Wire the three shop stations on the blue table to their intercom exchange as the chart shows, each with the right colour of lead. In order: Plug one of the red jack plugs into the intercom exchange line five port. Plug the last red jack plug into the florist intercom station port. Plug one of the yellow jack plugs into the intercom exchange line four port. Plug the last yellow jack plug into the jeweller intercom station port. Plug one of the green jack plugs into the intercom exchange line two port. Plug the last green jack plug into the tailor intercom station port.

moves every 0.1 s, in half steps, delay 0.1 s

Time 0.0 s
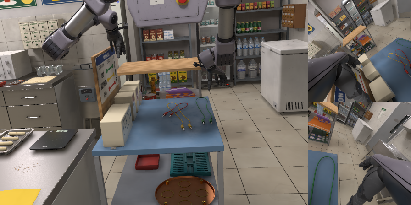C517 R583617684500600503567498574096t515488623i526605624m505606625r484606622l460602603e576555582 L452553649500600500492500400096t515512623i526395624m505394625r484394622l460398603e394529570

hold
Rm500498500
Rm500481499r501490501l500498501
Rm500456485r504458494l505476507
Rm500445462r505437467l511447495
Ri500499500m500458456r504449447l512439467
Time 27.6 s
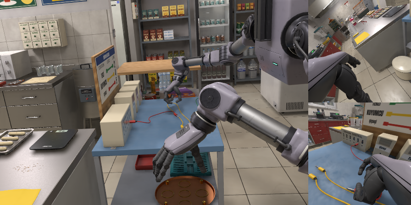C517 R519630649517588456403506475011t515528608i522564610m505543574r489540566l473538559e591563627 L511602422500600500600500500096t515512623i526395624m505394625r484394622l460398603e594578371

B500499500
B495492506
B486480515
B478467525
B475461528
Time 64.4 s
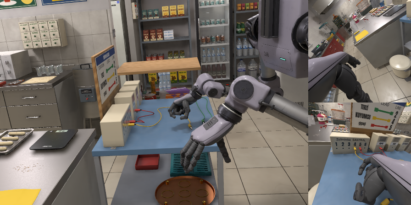C517 R523629582476589462417501555011t515528608i522565609m505543574r489540566l473537559e635605594 L529602432500600500600500509096t515512623i526395624m505394625r484394622l460398603e616578388

R556506479494462495500
R550506481495466496500
R537504486495476496500
R523502491496484498500
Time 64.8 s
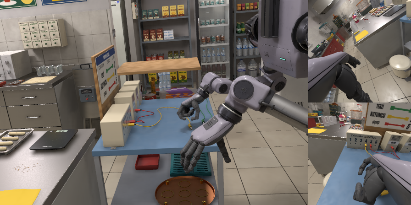C517 R533630579487589455407505536011t515528608i522565609m505543574r489540566l473537559e641597606 L529602432500600500600500509096t515512623i526395624m505394625r484394622l460398603e616578388

R509502496
hold
hold
hold
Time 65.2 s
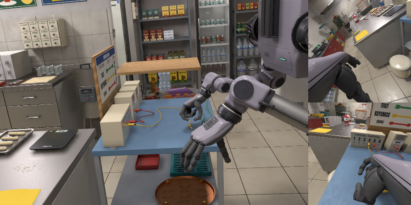C517 R535630578490588454405506531011t515528608i522565609m505543574r489540566l473537559e643593611 L529602432500600500600500509096t515512623i526395624m505394625r484394622l460398603e616578388

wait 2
B499498502
B495492508
B489482517
B482470526
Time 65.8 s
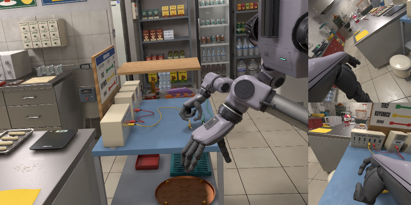C517 R534630578490588454405506531011t515528608i522565609m505543574r489540566l473537559e643593612 L530602431500600500600500510096t515512623i526395624m505394625r484394622l460398603e618578389

B477460534
B473453541
B469447547
B467442551
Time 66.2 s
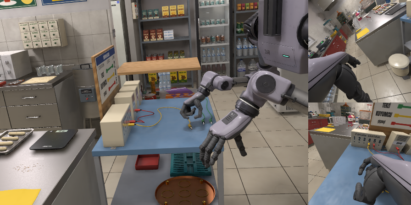C517 R536630585495588453403506522011t515528608i522565609m505543574r489540566l473537559e641593629 L545602439500600500598500519096t515512623i526395624m505394625r484394622l460398603e636578404

B466440552
B466438554
B466440553
B469445549
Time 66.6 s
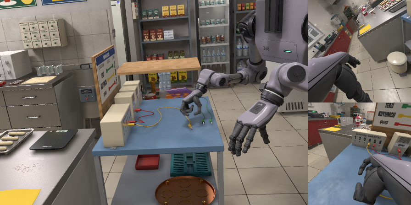C517 R537630597502588453400506507011t515528608i522565609m505543574r489540566l473537559e634593656 L568602454500600500594500533096t515512623i526395624m505394625r484394622l460398603e663578433

B471449546
B474455540
B479464531
B484473524
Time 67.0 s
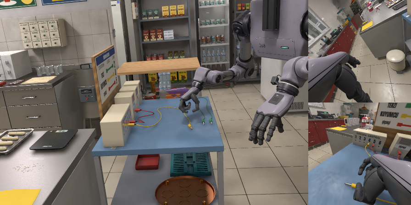C517 R537630608508588454400506494011t515528608i522565609m505543574r489540566l473537559e625593678 L586602470500600500589500545096t515512623i526395624m505394625r484394622l460398603e683578461

B490483515
hold
hold
hold
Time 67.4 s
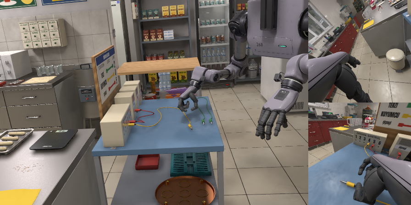C517 R536630612510588454401506489011t515528608i522565609m505543574r489540566l473537559e621593687 L592602477500600500587500550096t515512623i526395624m505394625r484394622l460398603e689578473

hold
hold
hold
hold
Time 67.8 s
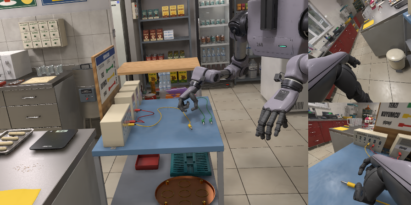C517 R536630611510588454401506490011t515528608i522565609m505543574r489540566l473537559e621593686 L592602476500600500587500549096t515512623i526395624m505394625r484394622l460398603e689578472

R500520493
R498542487500498500500
R498558477
R496558478500498500500
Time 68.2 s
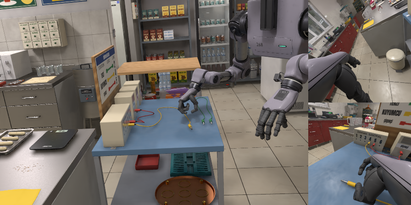C517 R536634610510588454401506489011t515528608i522565609m505543574r489540566l473537559e623596681 L592602476500600500587500549096t515512623i526395624m505394625r484394622l460398603e689578472

R498556484500498500500
R499548491
R500538497
R502530499
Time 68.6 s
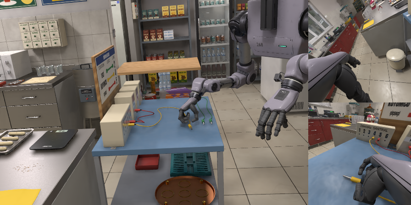C517 R536645607511588454401506488011t515528608i522565609m505543574r489540566l473537559e627602671 L592602476500600500587500549096t515512623i526395624m505394625r484394622l460398603e689578472

R500518500
hold
Rt500500501
hold
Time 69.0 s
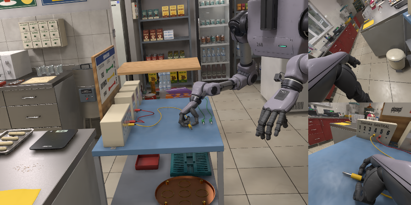C517 R536649606511588454401506488011t516528608i522565609m505543574r489540566l473537559e628603669 L592602476500600500587500549096t515512623i526395624m505394625r484394622l460398603e689578472

hold
Rt500503501i500497500
Rt499504500i499495500
hold
Rt499503500i499495500
Ri499495500
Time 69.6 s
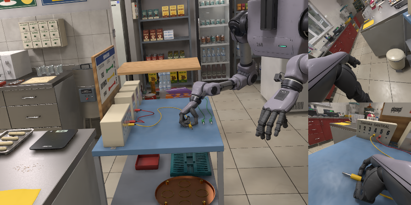C517 R536649606511588454401506488005t516532608i522560609m505543574r489540566l473537559e628603669 L592602476500600500587500549096t515512623i526395624m505394625r484394622l460398603e689578472

Ri500498500
Rt500499500i500498499
Rt500504498i500495496m500500498r500501498l500500498
Rt501507497i500492495m500500497r500500497
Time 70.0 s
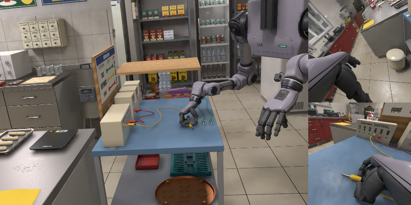C517 R536649606511588454401506488004t516532608i522558610m505543574r489540566l473537559e628603669 L592602476500600500587500549096t515512623i526395624m505394625r484394622l460398603e689578472

Rt500508497m500500497r500500497l500500497
R500492500t500506499i499494498m500500497r500500497
R500478500t501503500i500497500m500500497r500500497l500500498
R500462500i500497499m500500497l500500498
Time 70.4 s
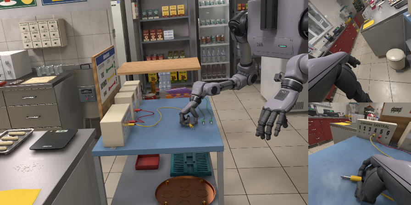C517 R536648606511588454401506488002t515533607i522556609m505543570r489540562l473537556e628603669 L592602476500600500587500549096t515512623i526395624m505394625r484394622l460398603e689578472

R500452500m500500497r500501497l500500498
R500454500m500500497l500501498
R500462500m500500497r500501498l500501498
R500474500
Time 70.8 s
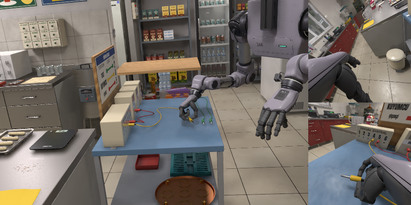C517 R536639606511588454401506488002t515533608i522557609m505543566r488541558l473538554e626601672 L592602476500600500587500549096t515512623i526395624m505394625r484394622l460398603e689578472

R500486500t501504498m500501498r500501498l500501498
hold
hold
hold
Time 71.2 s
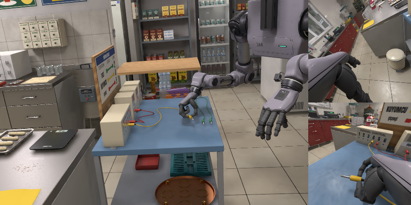C517 R536637606511588454401506488003t515533608i522557609m505544564r488542556l472539552e625601674 L592602476500600500587500549096t515512623i526395624m505394625r484394622l460398603e689578472

R487486519t501507497i499494496m500500501r500500501
R476472542500504500500t502511495i499490494
R466468562500516500500i499489494m500501500r500501500l500501500
R466476566500528500500t503512495m500501499
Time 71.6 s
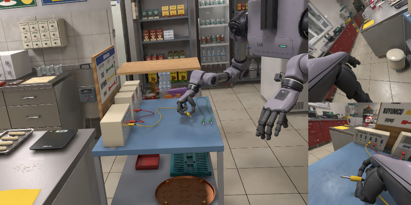C517 R532633612510588454401506490001t515534607i522556609m505544564r488542557l472539551e620596683 L592602476500600500587500549096t515512623i526395624m505394625r484394622l460398603e689578472

R470486561501536502500t503513494i499488493
R472490557501540502500t504516493i499486492m500500499r500500499
R474494556500542503500t505518491i499483489
R475498557501540504500t505520489i498481487l500500499
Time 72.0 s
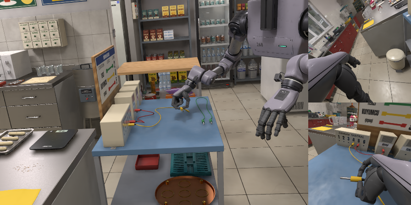C517 R526630624498588453401506515001t514534607i522556609m505545563r488543556l472540551e612583698 L592602476500600500587500549096t515512623i526395624m505394625r484394622l460398603e689578472

R476500559502540503500t506522487i498479485
R478500558504540502500t507525485i498478483
R478502558504542502500
R479504560502542503500
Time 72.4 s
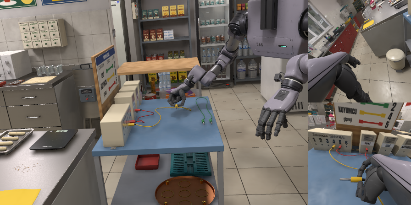C517 R520630636483589457409503542000t512535607i522555609m505545563r488543556l472540551e609576704 L592602476500600500587500549096t515512623i526395624m505394625r484394622l460398603e689578472

R481506563503540505500
R481506566505540504500
R480508568505540504500t509522487i499480485
R478506572504540502500t509524485i498478483
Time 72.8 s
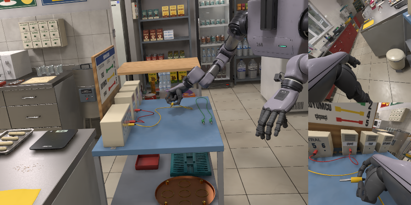C517 R516631649470589466425500566000t512536607i522555609m505545563r488543556l472540551e607573706 L592602476500600500587500549096t515512623i526395624m505394625r484394622l460398603e689578472

R477508578504540502500t509522486i498479484
R476506579505540504500
R474506580503540505500t509524484i498478482
R472504581502540503500
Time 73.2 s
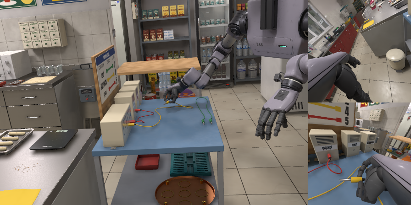C517 R510633667459589479449497586000t512536607i522555609m505545563r488543556l472540551e599567709 L592602476500600500587500549096t515512623i526395624m505394625r484394622l460398603e689578472

R470502588502540503500t509522486i498479484
R469502591502542503500
R469502591501540502500t510524484i499478482
R466500593501540502500
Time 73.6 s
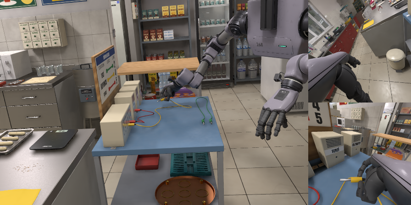C517 R504633684453588491472495596000t512536607i522555609m505545563r488543556l472540551e592561711 L592602476500600500587500549096t515512623i526395624m505394625r484394622l460398603e689578472

R464498597501540502500
R466498596501540502500
R464500594501540502500
R462500594503538500500
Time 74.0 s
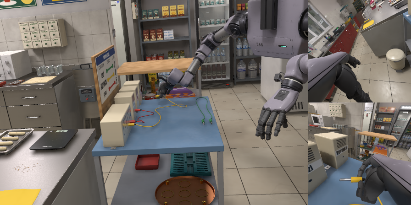C517 R495633706451587506503495600000t512536607i522555609m505545563r488543556l472540551e583557710 L592602476500600500587500549096t515512623i526395624m505394625r484394622l460398603e689578472

R460508585501530502500
R461516572501520502500
R466524556
R472524537502504499500
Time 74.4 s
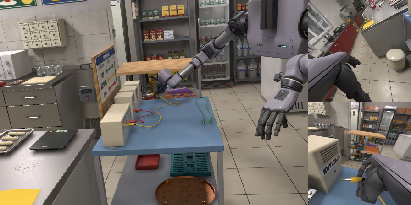C517 R488635721453587514519495598000t512536607i522555609m505545563r488543556l472540551e582567705 L592602476500600500587500549096t515512623i526395624m505394625r484394622l460398603e689578472

R484516519
R494506505
Rt511522485i499479484
R500500500501500502500t510518489i499482488m500500499r500501499l500501499
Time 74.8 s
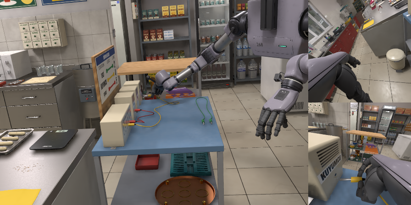C517 R485638725453587515520494598000t512536607i522555609m505545563r488543556l472540551e581574700 L592602476500600500587500549096t515512623i526395624m505394625r484394622l460398603e689578472

Rt510514492i499486492m500501498r500501498
Rt508512493i499489493r500500499
hold
Rt504512493m500499501r500500501l500500501
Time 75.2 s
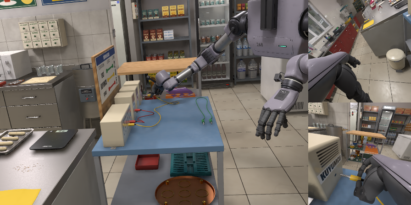C517 R485638725453587515520494598002t518534608i522556610m505546561r488543554l472541550e581574699 L592602476500600500587500549096t515512623i526395624m505394625r484394622l460398603e689578472

hold
hold
hold
R494500499498496494500
R488502497499494488500
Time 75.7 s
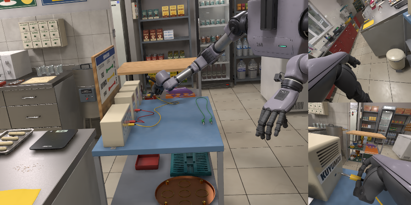C517 R485638725453587515520494598002t518534607i522556610m505545562r488544555l472541551e581574699 L592602476500600500587500549096t515512623i526395624m505394625r484394622l460398603e689578472

R482500498500496490500
R480502500
R480500502499500498500t502512495l500499500
R475500503
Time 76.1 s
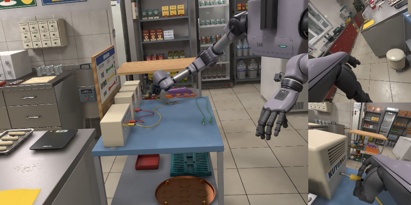C517 R481638724458590513517494598002t518534607i522556610m505545562r488544555l472541551e577577695 L592602476500600500587500549096t515512623i526395624m505394625r484394622l460398603e689578472

R471498501500504500500
R469498498501508502500
R466496497501508502500t503513494i499487491r500499500
R463494500501506502500t504516492i499484489
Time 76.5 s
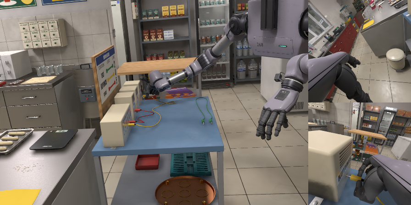C517 R477638725458590514521494598002t517534607i522556610m505545562r488544555l472540551e573581690 L592602476500600500587500549096t515512623i526395624m505394625r484394622l460398603e689578472

R460492499501506502500t505518491i499482488
R454492498501506502500t506520490i499480487
R463492497t507522488i499478484
Rt507524486i498476482
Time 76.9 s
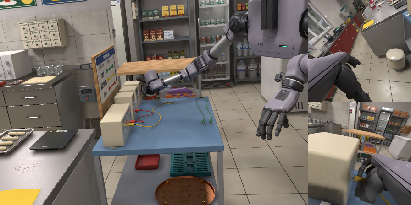C517 R472638725459590517525493597001t515535607i522557610m505545562r488543555l472540551e566583681 L592602476500600500587500549096t515512623i526395624m505394625r484394622l460398603e689578472

R494498499501494502500i498476480
R502500499500488500500
R502500499500488500500
hold
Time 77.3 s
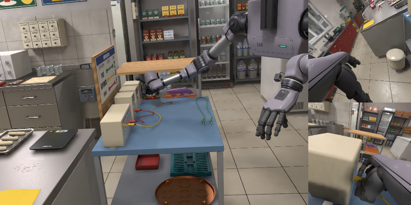C517 R471638725459590515520493598001t516535608i522557610m505545562r488543555l472540551e566583683 L592602476500600500587500549096t515512623i526395624m505394625r484394622l460398603e689578472

R500500497
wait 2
Rt503513493i499486491
Rt499500500i500499500
R503500498t500499500i500501500
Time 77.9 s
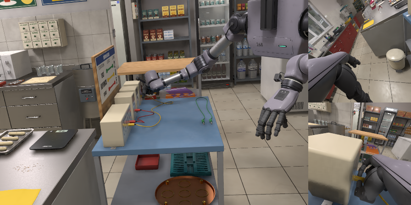C517 R471638725458590515520493598001t516535608i522557610m505545562r488543555l472540551e567583683 L592602476500600500587500549096t515512623i526395624m505394625r484394622l460398603e689578472

hold
Rt500499499i500500499
Ri500500499
Rt500495500i500504499m500500501
Rt500494500i501507499m500499505r500498505l500499504
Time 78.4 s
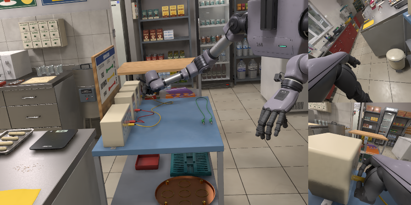C517 R471638725458590514519493598004t516533607i522559610m505545562r488543555l472540551e567583683 L592602476500600500587500549096t515512623i526395624m505394625r484394622l460398603e689578472

Rt500495501i501507499m500499506r500498508l501497505
Rt500499501i500503500m500500506r500498508l501498506
Rm500500506r500499505l500499505
Ri500499500m500500505r500500503
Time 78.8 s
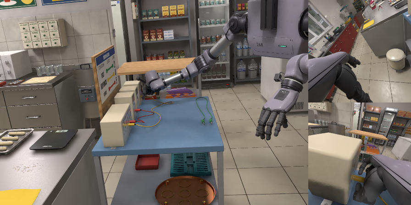C517 R472638725458590514519493598012t516528608i523566609m505544569r489540563l473537556e567583684 L592602476500600500587500549096t515512623i526395624m505394625r484394622l460398603e689578472

R504490499498498501500i500499500m500499504r500500502l500500502
R513474498498494501500l500500501
R524456493500488500500m500500501
R534442478502480499500
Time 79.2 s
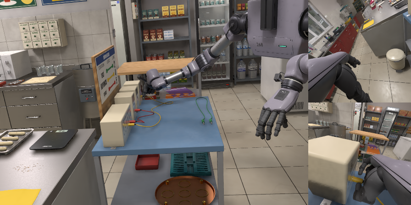C517 R473635725457589513517494598011t516528608i523565609m505543574r489540566l473538559e570581687 L592602476500600500587500549096t515512623i526395624m505394625r484394622l460398603e689578472

R540450449502476496500
R543470415505474497500
R543490395505472497500
R544498390506472498500
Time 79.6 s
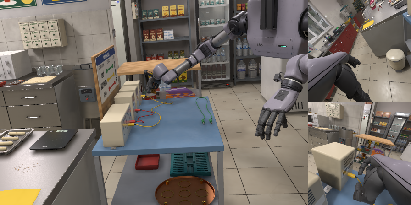C517 R482626710456590508498489599011t516528608i523565609m505544574r489540566l473538559e579563705 L592602476500600500587500549096t515512623i526395624m505394625r484394622l460398603e689578472

R545498394505470497500
R546498396503468498500
R550500398499466498500
R551504399497464500500
